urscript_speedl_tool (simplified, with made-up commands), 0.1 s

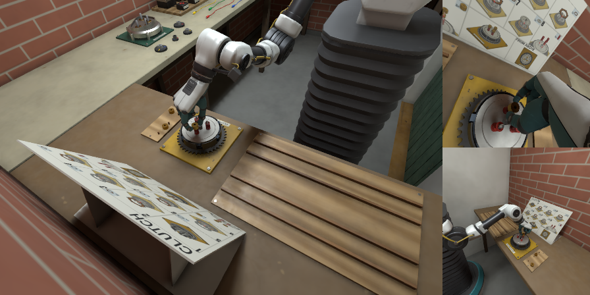R -105 472 494, 0 100 1, -75 1 -66, 10, tips 16 31 124, 15 65 125, 7 45 63, -10 43 56, -22 42 51. Base. Camera 558, -4 76 65, 100 6 0

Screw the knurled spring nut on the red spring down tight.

speedl(in_tool([-0.001, -0.005, -0.001, 0.03, 0.04, -1.91]), a=5)
rq_move(229)
set_thumb([0.000, 0.000, 0.000])
set_index([0.000, 0.000, 0.000])
set_middle([0.000, 0.000, 0.000])
set_ring([0.000, 0.000, 0.000])
set_little([0.000, 0.000, 0.000])
set_base([0.000, 0.000, 0.00])
